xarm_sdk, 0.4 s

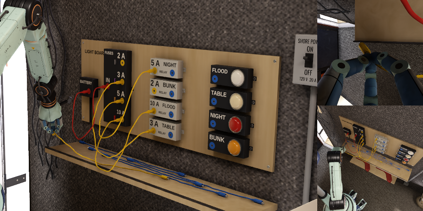R 404 512 105, 29 50 -81, -27 -77 -58, 0, tips 0 -3 147, 5 4 148, -5 4 149. Base. Camera -320 -1475 583, 52 84 -18, 85 -52 2
arm.set_servo_cartesian([404.3, 512.4, 104.9, -144.7, -5.1, -23.0])
arm.set_gripper_position(0)
arm.move_thumb(0.0, -2.8, 146.6)
arm.move_index(5.2, 4.4, 148.5)
arm.move_middle(-4.9, 4.4, 149.1)
base.move(0.0, 0.0, 0.0)

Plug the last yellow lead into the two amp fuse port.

arm.set_servo_cartesian([392.9, 494.2, 119.2, -146.2, -8.7, -26.7])
arm.set_gripper_position(373)
arm.move_thumb(0.0, 29.2, 120.6)
arm.move_index(-34.8, -20.0, 104.5)
arm.move_middle(36.1, -21.1, 103.2)
